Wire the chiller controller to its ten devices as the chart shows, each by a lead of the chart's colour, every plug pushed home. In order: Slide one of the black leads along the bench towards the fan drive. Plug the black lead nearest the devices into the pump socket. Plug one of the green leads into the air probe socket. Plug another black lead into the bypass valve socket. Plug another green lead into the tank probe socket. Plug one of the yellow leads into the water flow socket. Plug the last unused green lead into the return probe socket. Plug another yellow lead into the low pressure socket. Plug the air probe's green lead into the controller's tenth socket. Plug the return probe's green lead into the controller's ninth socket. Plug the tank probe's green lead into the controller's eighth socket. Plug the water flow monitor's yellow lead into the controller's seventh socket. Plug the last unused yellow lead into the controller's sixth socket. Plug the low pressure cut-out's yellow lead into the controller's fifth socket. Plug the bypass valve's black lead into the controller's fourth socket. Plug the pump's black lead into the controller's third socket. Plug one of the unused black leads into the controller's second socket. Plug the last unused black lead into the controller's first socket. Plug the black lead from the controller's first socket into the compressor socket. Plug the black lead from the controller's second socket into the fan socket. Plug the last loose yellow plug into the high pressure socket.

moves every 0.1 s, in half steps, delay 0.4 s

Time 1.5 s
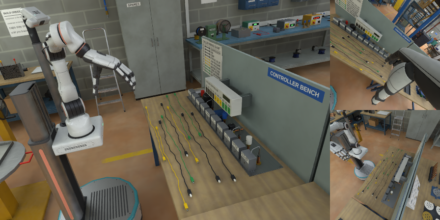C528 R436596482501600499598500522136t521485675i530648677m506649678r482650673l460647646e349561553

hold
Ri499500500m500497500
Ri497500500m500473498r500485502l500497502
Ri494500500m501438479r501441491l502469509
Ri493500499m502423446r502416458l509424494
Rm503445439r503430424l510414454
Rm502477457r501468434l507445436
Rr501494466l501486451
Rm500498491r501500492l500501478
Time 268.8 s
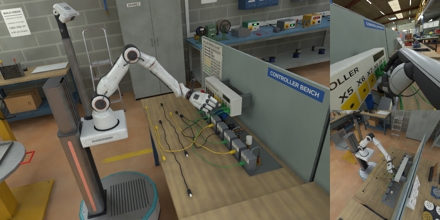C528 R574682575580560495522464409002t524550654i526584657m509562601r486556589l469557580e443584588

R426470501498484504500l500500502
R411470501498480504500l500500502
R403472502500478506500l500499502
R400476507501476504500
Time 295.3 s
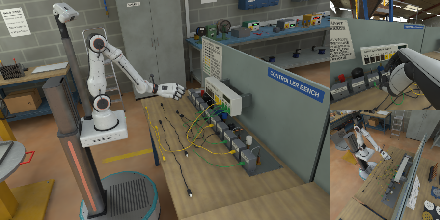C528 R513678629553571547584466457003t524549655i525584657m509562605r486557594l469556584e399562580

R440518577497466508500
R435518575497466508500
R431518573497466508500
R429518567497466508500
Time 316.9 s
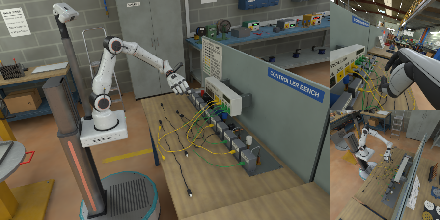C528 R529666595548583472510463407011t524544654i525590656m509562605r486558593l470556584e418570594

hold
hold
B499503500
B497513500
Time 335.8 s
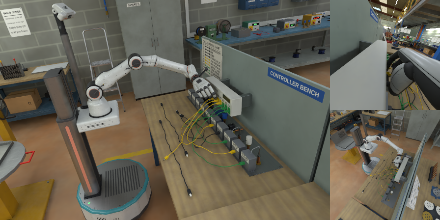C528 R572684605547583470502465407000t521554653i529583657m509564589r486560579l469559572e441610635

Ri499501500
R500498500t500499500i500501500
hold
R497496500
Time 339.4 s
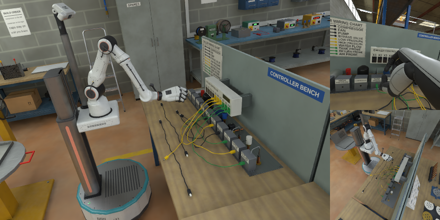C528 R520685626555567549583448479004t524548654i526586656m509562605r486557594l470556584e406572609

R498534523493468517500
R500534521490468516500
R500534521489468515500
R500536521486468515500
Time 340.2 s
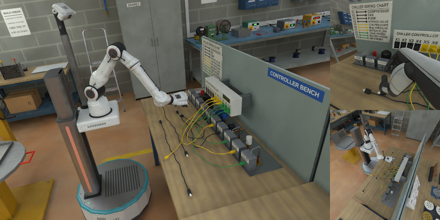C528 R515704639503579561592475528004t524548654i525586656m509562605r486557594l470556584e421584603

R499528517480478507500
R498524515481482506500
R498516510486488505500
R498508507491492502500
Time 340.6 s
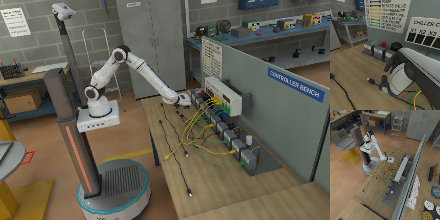C528 R514712643483586547586490550004t524548654i525586656m509562605r486557594l470556584e427589606

hold
hold
R497498500
hold
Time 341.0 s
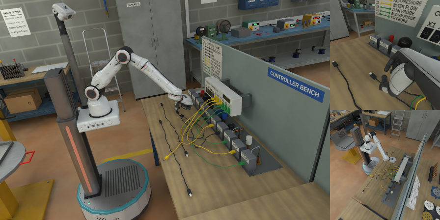C528 R513717645475590536581499559004t524548654i525586656m509562605r486557594l470556584e430591609

hold
hold
R494502508t500497501i499502500
R488506516500502500500
R477512531500506500500
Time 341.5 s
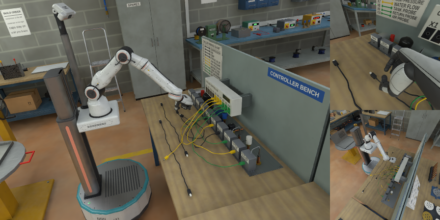C528 R513717645475590536581499559004t524548654i525586656m509562605r486557594l470556584e430591609

R472518541500510500500
R473524539499508498500
R480524528499506498500
R488526516
R494528505
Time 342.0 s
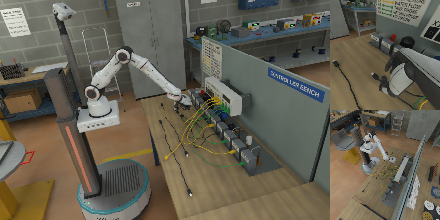C528 R510719650476590536582499557008t524545655i525588657m509562605r486557594l470556584e428589612

R498528501
R497526500
R497522500
R499518498
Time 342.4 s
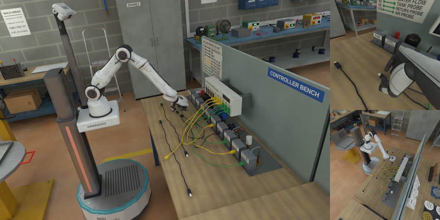C528 R507725655477590537585500553008t524545655i525588657m509562605r486557594l470556584e430591614

R499510498
hold
hold
hold
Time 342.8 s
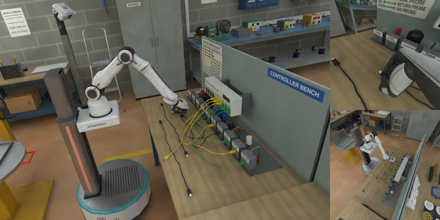C528 R507730655477590537584500554008t524545655i525588657m509562605r486557594l470556584e432593614

R498502501
R498504501
R499504498
R499502498t500504500i500497500
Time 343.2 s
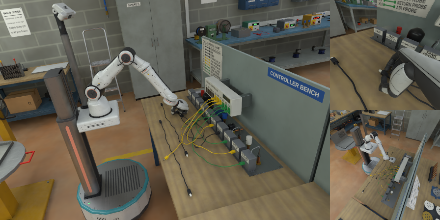C528 R507732655477590537584499554008t524545655i525588657m509562605r486557594l470556584e433594614

Rt500506500i501495500
hold
Rt500502498i500497498
R497502500t501509495i502490494m500500496r500501497l500500497
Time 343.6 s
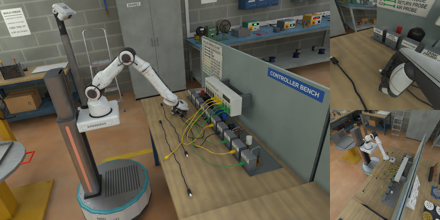C528 R507733655477590537584499554008t524545655i525588657m509562605r486557594l470556584e433595614

Rt502516491i503484490m500499495r500500496
R497502500t502514494i503487493r500500496l501501496
Rt502510496i502490496m500500495r500500496l501501496
R500502500t501508498i501492497m500500495r500500496
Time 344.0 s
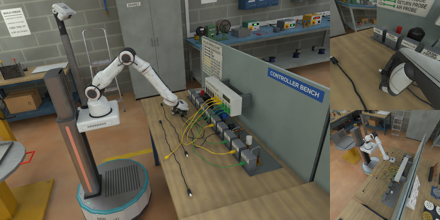C528 R507733655477590537584499554003t524549654i525585656m509562605r486557593l470556584e433595614

Rt502510497i501490496r500501496l500501497
Rt502512495i502488494m500500496r500501496l500501497
Rt502514494i503486493m500500496r500501496l500501497
Rt502516493i503484492m500500496r499501496l500501497
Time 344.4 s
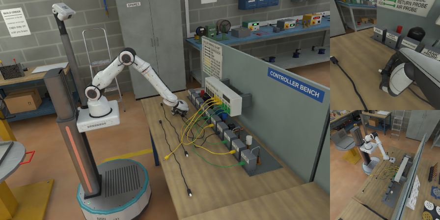C528 R507733655477590537585499553001t524550653i526584655m509561599r486557588l470557579e433595614

Rt503518492i503483491m500501496r499501497l500501497
Rr499501497
Rt503519492i502482491m500502498r500502498l500501498
Rm500502499
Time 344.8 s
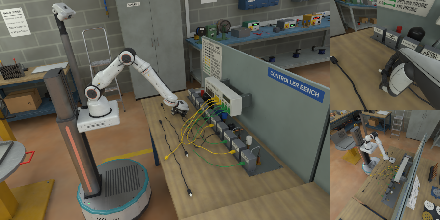C528 R507733655477590537584500554001t525550653i526583656m509561593r486558583l470558575e433595614

hold
R497504500
R499498498
R497490500
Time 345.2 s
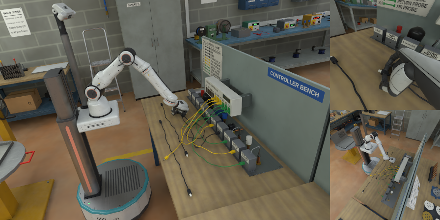C528 R507733655477590537584500553001t524550653i525583656m509563590r486559580l469559572e433595614

R497482500
R497466497504504499500t503515493i503485492m500500499r499502499
R500454494509510498500t502511496i502489495m500501498r499502498l500501499
R501448489512516495500t502508497i501492496
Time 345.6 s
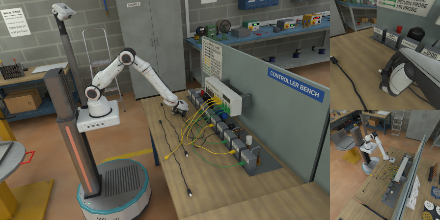C528 R507733655477590536584500554002t524551654i525583656m509564589r486560580l469560572e433594614

R501452486516520494500i502491495r500500499
R501454483519526491500t503509496m500499501l501499501
R501456483519528489500t503511495i502489494r500500501
R500454484518530487500t503513494i502487493
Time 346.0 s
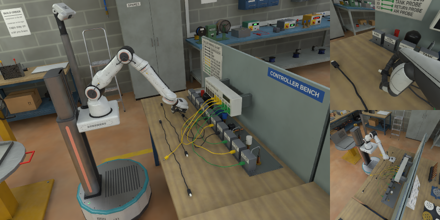C528 R507725655481589541587496549002t524550654i525583656m509565588r485562578l468560571e428589613

R500454484515532487500t503515493i503485492
R500452484512532484500t503517492i503484491
R500452484510532484500t504519491i504482490
R501450483507532483500
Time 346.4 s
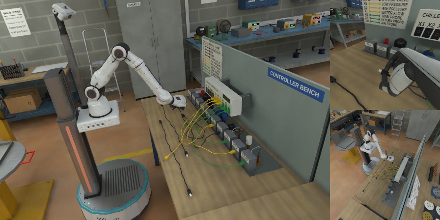C528 R508715652497584555594484530002t524550654i525583656m509564588r486561579l469560572e422583610

R501452483504532483500
R504454483501532480500
R507456481497532481500
R509458476495532483500
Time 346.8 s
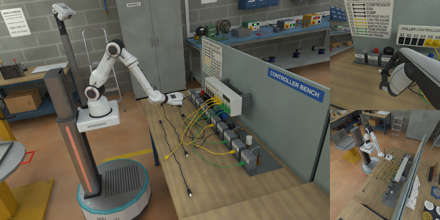C528 R510704648521578559596471504001t524551654i527583656m509564588r486561579l469560572e413576612

R512460474494534484500
R515466471491534484500
R516468470490534485500
R519472467488534489500
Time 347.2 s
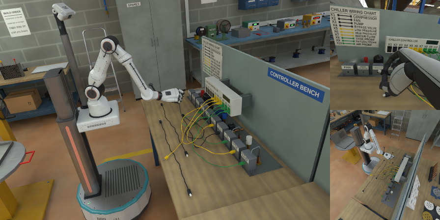C528 R513694643544573551589459482001t524551654i529583656m509564588r486561579l469560572e406571616

R524474466488536492500
R524478463488536492500
R525480462489536494500
R528482462489538496500
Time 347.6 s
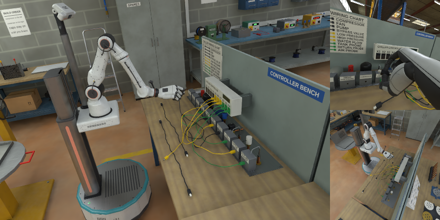C528 R517686636563570533577448464001t524551654i529583656m509564588r486561579l469560572e402569621

R531484465490540498500t505519491
R531488468492538499500
R533492471496538501500
R536494474497540503500
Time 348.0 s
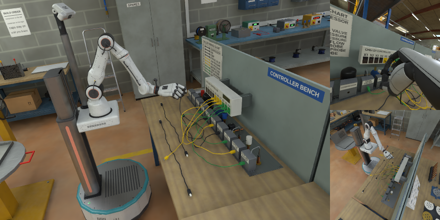C528 R523682626572569510563441449001t524551654i529583656m509564588r486561579l469560572e403570625

R538496477500538506500
R541500480504538505500
R542502482507538505500
R541506486509536508500t506519491i500481489
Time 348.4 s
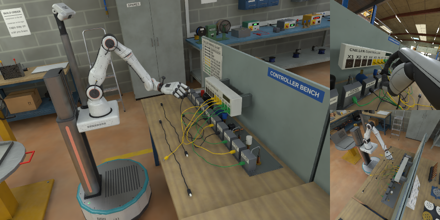C528 R529680618571570487547440436001t525551654i529583656m509564588r486561579l469560572e408573630

R542506487514534507500
R542508487517532507500
R540508489518530505500i503483490
R535508491518524505500
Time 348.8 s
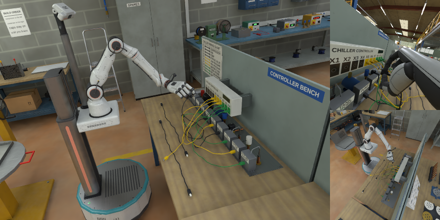C528 R538680612562573471530445422001t525551654i529583656m509564588r486561579l469560572e416580634

R527506492517520504500
R519502491513514502500
R510502494507508502500
hold
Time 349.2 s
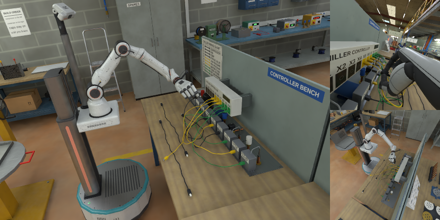C528 R546683610551580468512457411001t527551654i526583656m509564588r486561579l469560572e425588636

Rt503517492i503484492
Rt503515493i503486493
Rt503511495i502490495m500501499r500501498l500500499
R500498500t502508497i501493497r500501499
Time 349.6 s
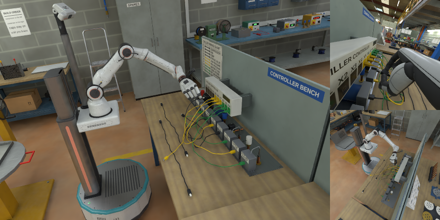C528 R550685609546584470505464407001t527551654i525583656m509564588r486561579l469560572e428591636

R503498500500498503500
R510498502500496506500m500500501l501500500
R521498506498494513500
R529498509496490517500
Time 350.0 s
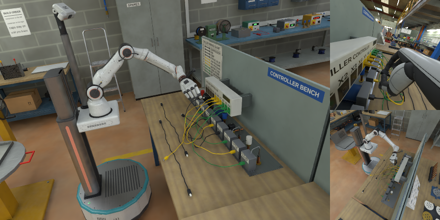C528 R550685609546584470505464407002t527550654i526583656m509564588r486562578l468560572e428591636

R536498511496488520500
R536498511497490518500t501509496i501491496m500499500r500499501l501500501
R532500509498492513500t501512495i502490495
R528500508498494507500t501514494i502488494
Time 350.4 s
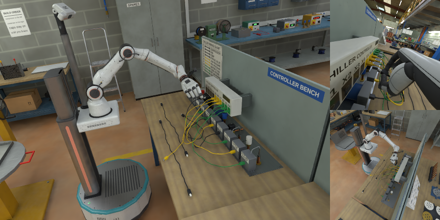C528 R553685610541586471511464407003t527550655i525583656m509565589r486562578l468560571e431594636

R527498506498496504500t502516492i503486492
R524496506t502511495i502489495r499501499l500500499
R517498504500498500500t501508496i501492496m500501499
R510498502t501508497
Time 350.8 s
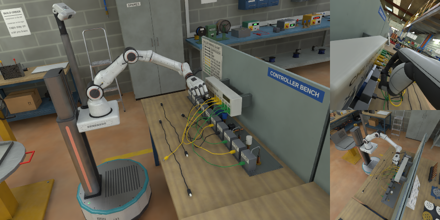C528 R560685612532590471521463409002t527550654i525583656m509564589r486561579l469560572e435601636

R506498500m500501500l501500500
R503496500m500499501
R503496500
R504498502502502499500t502510495i502490495l501500501
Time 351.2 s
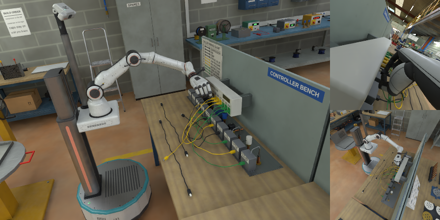C528 R565685613530591471523463410002t527550654i525583656m509564588r485562579l468560571e438605637

R505498503500504500500t502512494i502488494
R507498502t503514493i503487493
Rt503516493i503485492
Rt503518492i503483491
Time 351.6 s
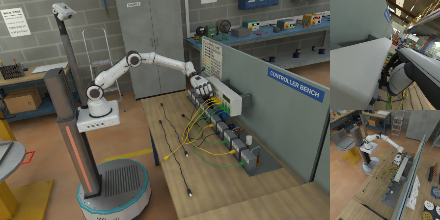C528 R566685613530591471523463410002t526550654i525583656m509564589r485562579l468560571e438606637

Rt503519491i503482490
Rt504519491
R503496503
R494496500
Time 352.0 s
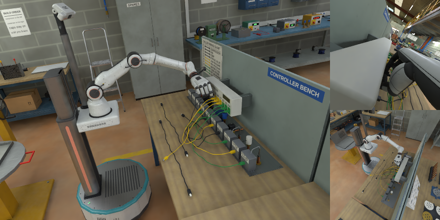C528 R566685613530591470522463410001t525551654i526583656m509564589r485562579l469560572e439608637

R483496496
R461498489500500500500
R444498485t502515493i503486493m500501499
R451496487t502511495i502490495r500500499l500500499
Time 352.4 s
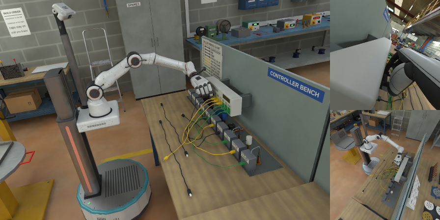C528 R566685613530591471522463410001t526551654i526583656m509564589r485562579l469560572e439607637

R468498491t502513494i502488494
R485500495t502515493i502486493l501500500
Rt502514493
R497498500t501510496i501491496l501500500
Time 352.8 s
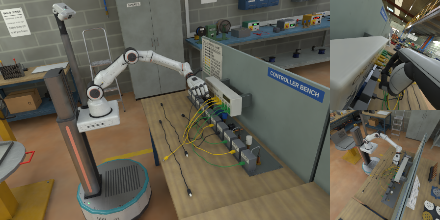C528 R557685611531590471522463410002t526551654i526583656m509565588r485562579l468560572e433597636

Rt501508497i501493497
hold
R499498498501500502500l501500501
hold
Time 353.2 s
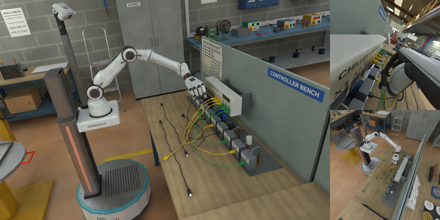C528 R555685610530591471522463410002t526551654i526583656m509565588r485562578l469560571e432596636

hold
R508496503
R518496508
R525496510500500497500
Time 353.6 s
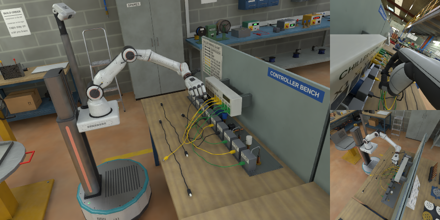C528 R555685610530591471522464409002t526550654i525583656m509565588r485562578l468560571e432596636

R528498510
R525496507
R521498506
R517498504m500499501r500500501
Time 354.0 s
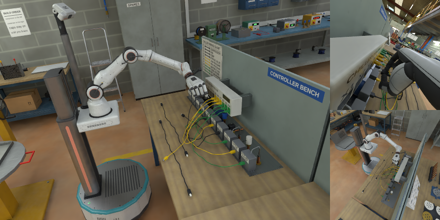C528 R559685612530591471522464409002t526550654i525583656m509565588r485562579l469560572e434599636

R513496502
R508498501
R506498500
R504498502
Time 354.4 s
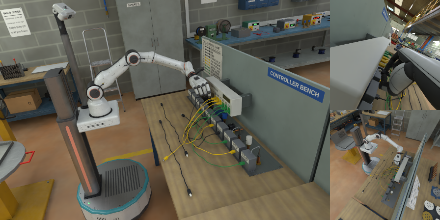C528 R564685613530591471521464409002t526550654i525583656m509564588r485562579l469560572e437604637

R503496500
hold
R500498500
hold
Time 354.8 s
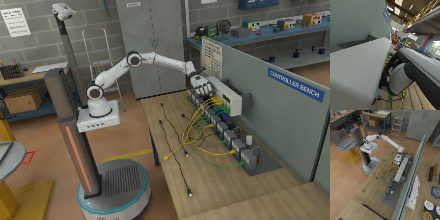C528 R566685614531591471521464409002t526550654i525583656m509564589r486562580l469560572e439606638

hold
Rt501509496i502491496r500500499
Rt501511495i502489495
Rt501513494i503487494
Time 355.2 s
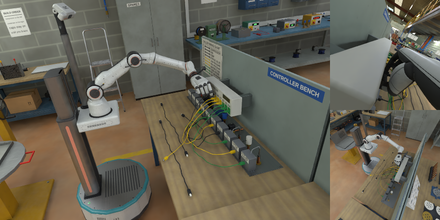C528 R566685614531591471521464409002t526550654i525583656m509564589r486562580l469560572e439607638

Rt501516492i503485492
Rt502518491i503483491
R500498500500498500500t502519491i503482490
R501498502
Rt502517491i503483491
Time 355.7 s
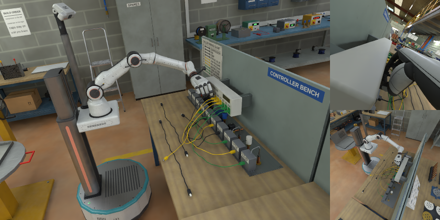C528 R566685614531591471521464409001t526551654i526583656m509564589r486562579l469560572e439607638

Rt502518490i502481489
hold
R500498500i504482490
hold
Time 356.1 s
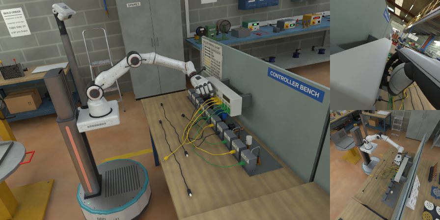C528 R566685614531591471522464409001t525551654i527583656m509564589r486562579l469560572e439607637

hold
R503498503500502500500
R502498506500506500500
R507498508500510500500
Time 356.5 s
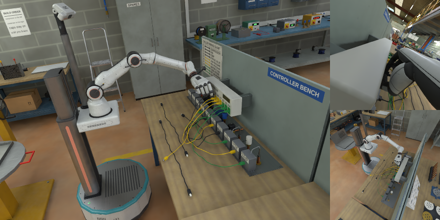C528 R567685614531591471522464409001t525551654i527583656m509564589r486562579l469560572e439607637

R509498508500512500500
R512498508500510500500
R512498508500506500500
R514498507
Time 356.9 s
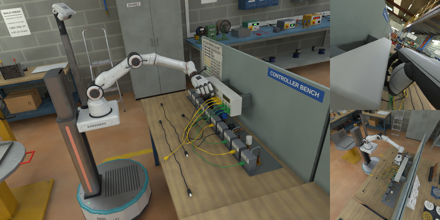C528 R567685614530591470518464408001t525552654i528583656m509564589r486562579l469560572e440610638

R515498508
R514498507
hold
hold
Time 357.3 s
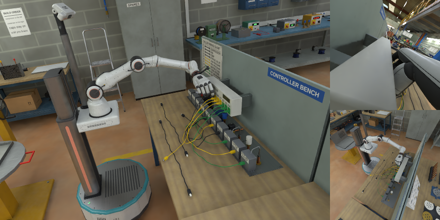C528 R568685614528591468513464408000t522552654i528584656m509564589r486562579l469560572e443616639

R501496502
R500496500t504513493i501485492
Rt501505498i500495498
R500496500t500499500i500501500
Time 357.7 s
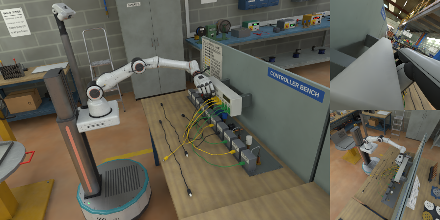C528 R570685614528591469513464408000t522552654i528584657m509564589r486562579l469560572e444619639

Rt500499500
Rt500499500i500501500
R493488501
R487480503
